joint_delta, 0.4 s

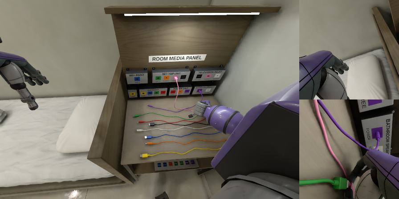R joints 10 54 -11 87 -7 -71 47, 332 -609 803, -35 -59 -73, 82 -56 5, 4, tips 17 33 107, 19 59 109, 6 43 66, -10 41 58. L joints 98 45 -50 122 63 -107 61, 468 153 1187, 0 0 -100, -100 0 0, 96, tips 15 12 123, 21 -106 124, 4 -106 125, -13 -107 122. Torso joints 484. Base. Head -27 46. Camera 131 -36 1376, 62 -31 -72, -45 -89 0

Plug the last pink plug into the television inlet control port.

R365604595678580446474496t501507496i501491495m500500497r500501498 B500500500
